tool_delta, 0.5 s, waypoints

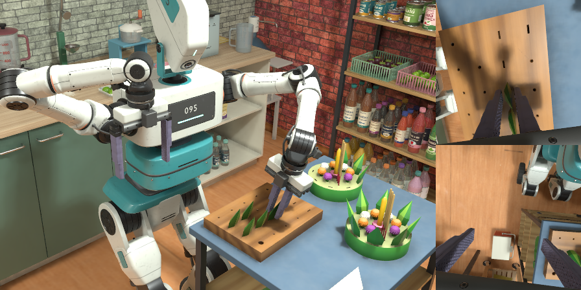R -170 645 1129, 0 100 0, 75 0 66, 128. L 190 849 1234, -18 97 18, 69 25 -68, 22. Base. Camera 1752, 1 46 89, 100 -3 0

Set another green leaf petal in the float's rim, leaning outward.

R500500500 L500496486500500500478 B500500500
